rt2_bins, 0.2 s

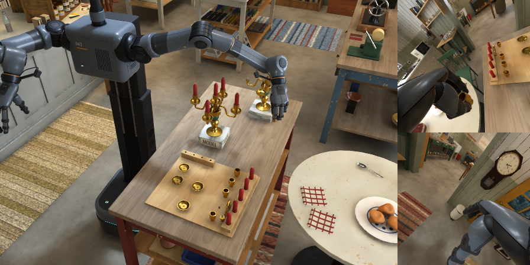R 606 -26 424, 0 0 -100, 100 0 0, 96, tips 17 -13 122, 29 106 123, 6 107 125, -18 107 121. L 26 826 267, -3 1 -100, -88 -47 2, 18, tips 17 -29 123, 25 -63 124, 6 -64 124, -13 -42 57. Base. Camera 1337 959 1205, -73 -27 -63, -35 94 0

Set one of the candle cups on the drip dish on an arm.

0 128 128 128 128 128 128 0 128 128 128 128 128 128 128 128 128 128 128 128 89 113 138 129 128 136 246 128 128 128 128 128 128 128 128 128 128 128 128 128 128 128
